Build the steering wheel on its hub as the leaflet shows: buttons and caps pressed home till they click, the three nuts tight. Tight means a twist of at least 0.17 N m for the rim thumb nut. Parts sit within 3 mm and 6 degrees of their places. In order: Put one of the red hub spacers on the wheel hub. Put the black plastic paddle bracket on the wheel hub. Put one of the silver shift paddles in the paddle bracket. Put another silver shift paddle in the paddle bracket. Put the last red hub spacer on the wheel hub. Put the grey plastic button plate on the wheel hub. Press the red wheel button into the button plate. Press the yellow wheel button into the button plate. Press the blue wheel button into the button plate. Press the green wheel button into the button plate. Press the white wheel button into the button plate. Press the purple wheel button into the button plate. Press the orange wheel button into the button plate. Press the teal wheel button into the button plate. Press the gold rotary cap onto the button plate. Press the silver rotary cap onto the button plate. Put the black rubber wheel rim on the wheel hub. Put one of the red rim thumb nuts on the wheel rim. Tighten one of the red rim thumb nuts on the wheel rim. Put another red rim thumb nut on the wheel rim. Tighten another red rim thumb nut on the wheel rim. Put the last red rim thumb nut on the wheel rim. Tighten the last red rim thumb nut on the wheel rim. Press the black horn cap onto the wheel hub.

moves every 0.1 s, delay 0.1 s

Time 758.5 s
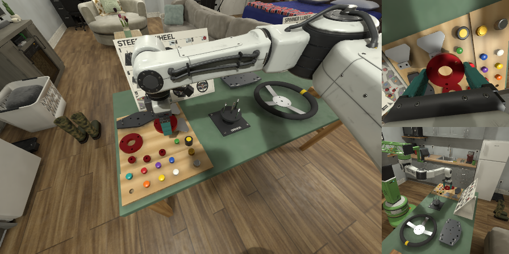C551 R480590327499600500518500402085e565522317

R544479514500549500500e537484491
R544481514499549500500e537484489
R545484514499549500500e537485487
R546488514500550500500e536485485
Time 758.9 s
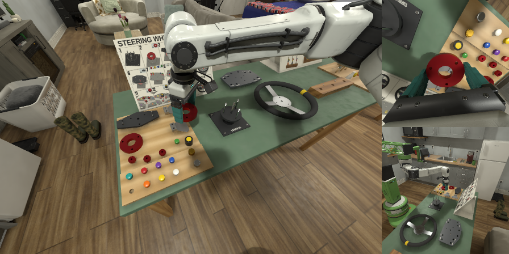C551 R498581333500600500449500414085e582516313

R546492514500550500500e535489484
R547495515500549500500e533490483
R548498515500549500500e531493483
R548499515500549499500e530493482
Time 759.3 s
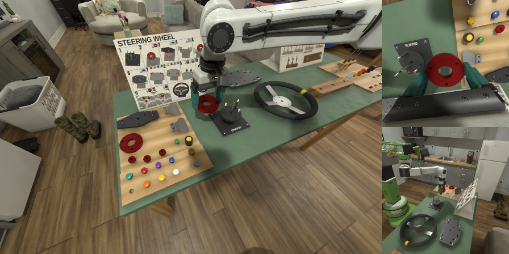C551 R515578338500600500408500461085e597510306

R547500515500549499500e527494482
R544501514500546500500e523493483
R539502513500540500500
R525505508500526500500
